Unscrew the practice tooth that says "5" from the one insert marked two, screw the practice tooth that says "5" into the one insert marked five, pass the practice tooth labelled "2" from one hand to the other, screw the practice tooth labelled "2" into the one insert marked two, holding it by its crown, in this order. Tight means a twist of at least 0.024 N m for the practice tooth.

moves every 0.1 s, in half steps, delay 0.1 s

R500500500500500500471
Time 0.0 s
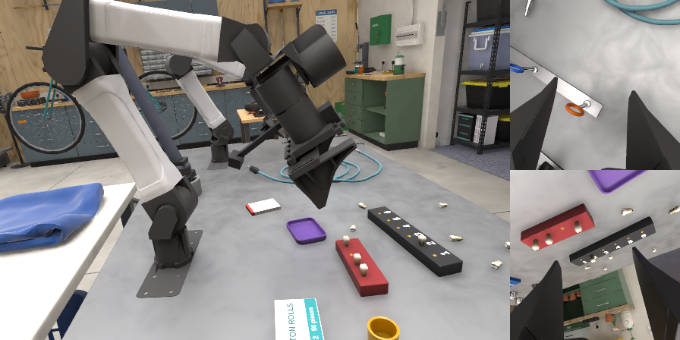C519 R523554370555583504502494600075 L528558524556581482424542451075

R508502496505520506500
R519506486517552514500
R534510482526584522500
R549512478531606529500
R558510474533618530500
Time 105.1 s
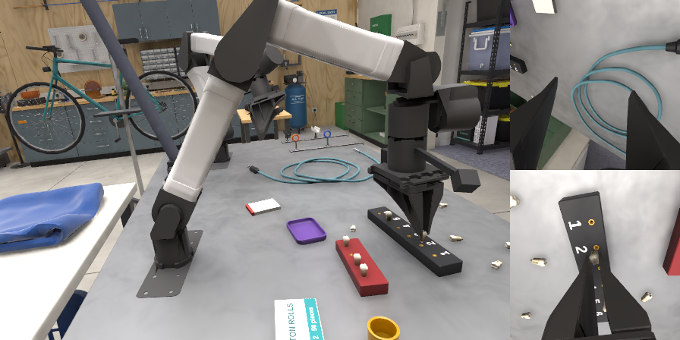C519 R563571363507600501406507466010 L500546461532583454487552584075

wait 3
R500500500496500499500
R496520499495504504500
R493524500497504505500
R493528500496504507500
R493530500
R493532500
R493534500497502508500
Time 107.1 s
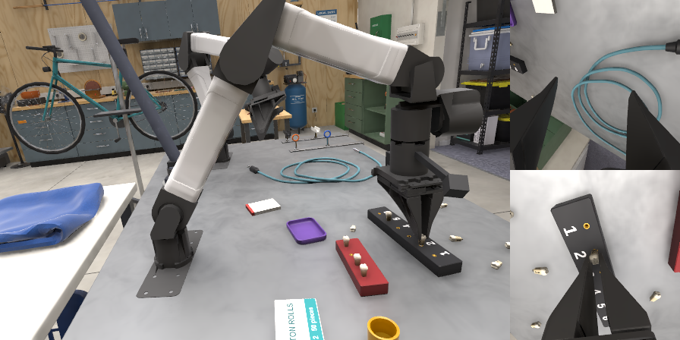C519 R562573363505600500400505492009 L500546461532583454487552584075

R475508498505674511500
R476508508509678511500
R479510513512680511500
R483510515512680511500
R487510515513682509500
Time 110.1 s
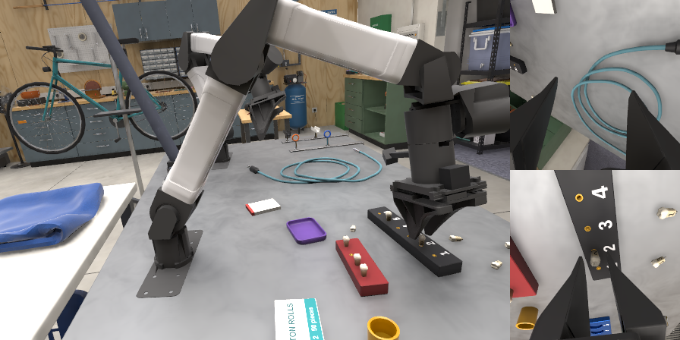C519 R561573363516597480587496549024 L500546461532583454487552584075

R517486492483320489500
R511484491488322489500
R504482493492322490500
R498482499495322494500
R503494499496322495500
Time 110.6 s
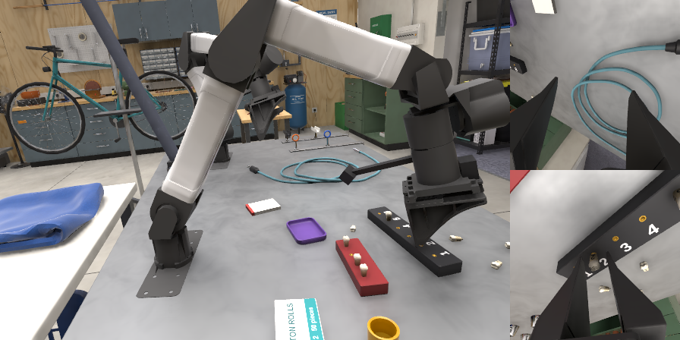C519 R560574361527596494519501598024 L500546461532583454487552584075

R510504500498322496500
R509506504498322496500
R508506506498322496500
R506508509499324497500
R500510510498324499500
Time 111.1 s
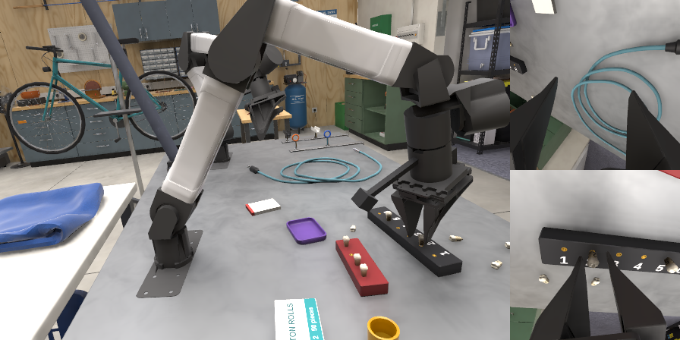C519 R562573361523596518424506565024 L500546461532583454487552584075

R497510512500326500500
R495508511500334500500
R499506502498370503500
R501506491495410504500
R501506488495448504500
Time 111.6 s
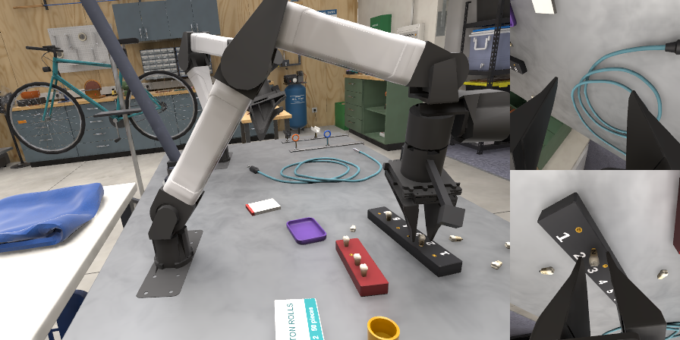C519 R562574362504597525401508487024 L500546461532583454487552584075

R498508484495472504500
R497508486
hold
hold
R499508487495498504485
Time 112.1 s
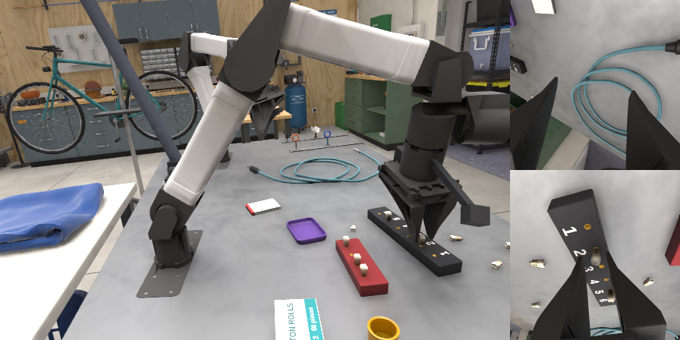C519 R562574362501597525403508476024 L500547461532583454487552584075

hold
hold
R500508486497498505497
hold
hold
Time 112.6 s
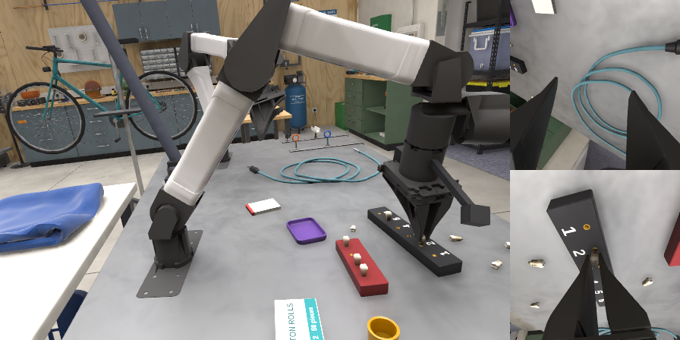C519 R562574362501597525403507475009 L500547461532583454487552584075

R504500491500524500500
R509484497507570493500
R512478496510616490500
R511476488508650488500
R511478488507668490500
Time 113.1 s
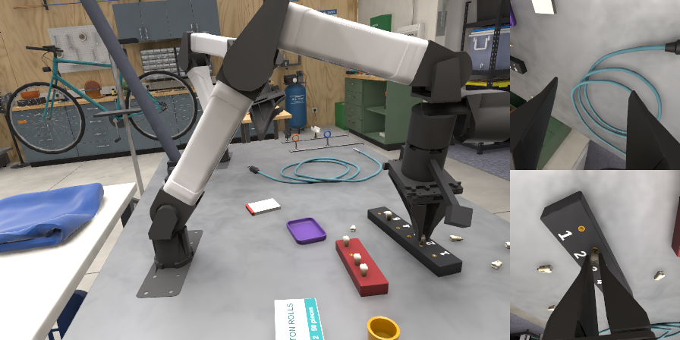C519 R563573362510596525401508508009 L500547461532583454487552584075

R511480495508674491500
R510480500510676492500
R507480500508676491500
R506482499508676491500
R503482499508678491500
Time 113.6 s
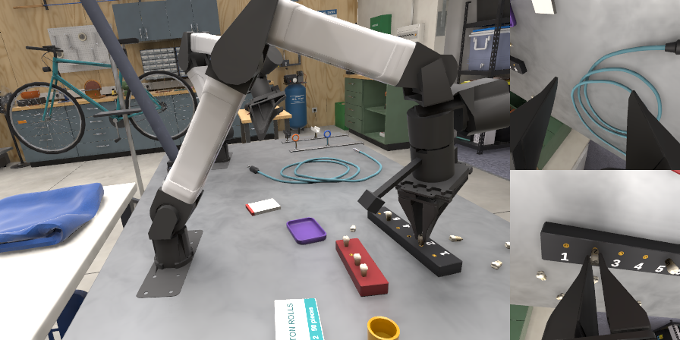C519 R562573361527596510448505585009 L500547461532583454487552584075

R500488500507678493500
R494500501506678499500
R492506502504678501500
R491508503503678502500
R489506498503678502500
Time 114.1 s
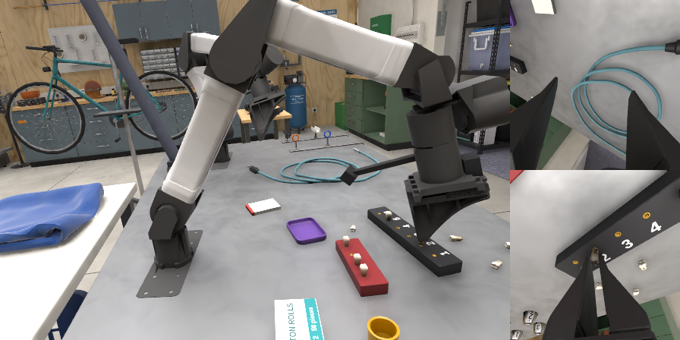C519 R561573361525596488540501592009 L500547461532583454487552584075

R488506492502682504500
R486506488502682504500
R486506488502682504500
R488506497504680505500
R489506505507678507500
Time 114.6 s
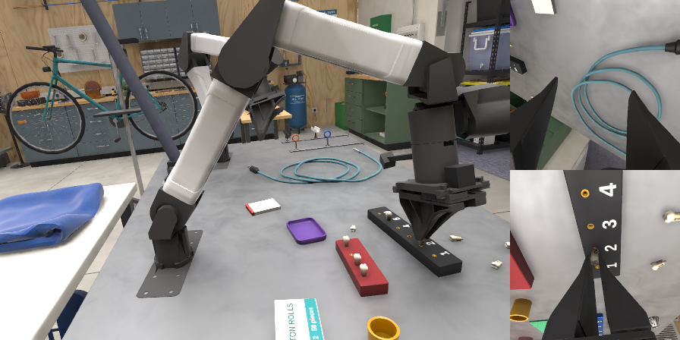C519 R560574361505597476598499518009 L500547461532583454487552584075

R494506508508654506500
R499506509508614506500
R503506507508574503515
hold
hold
